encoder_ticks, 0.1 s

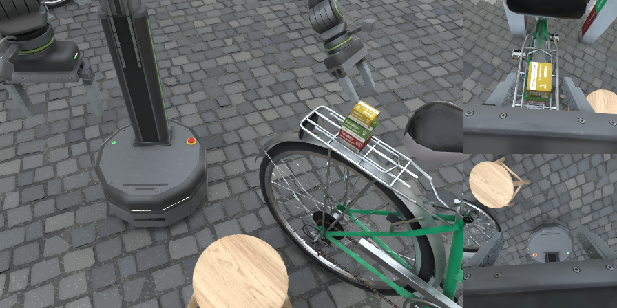R joints 71 -17 49 3 -115 31, 620 71 1093, 0 0 -100, 0 -100 0, 110. L joints -23 70 92 27 -41 68, 387 706 930, 49 49 -72, 71 -70 1, 69. Torso joints 805. Camera 1095 354 1508, -66 1 -75, 3 100 0
2860,1850,2602,2083,735,2404,110,1789,2846,3092,2351,1580,2826,69,805

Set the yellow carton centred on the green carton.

2860,1850,2601,2083,736,2404,110,1743,2923,3136,2370,1583,2899,69,805
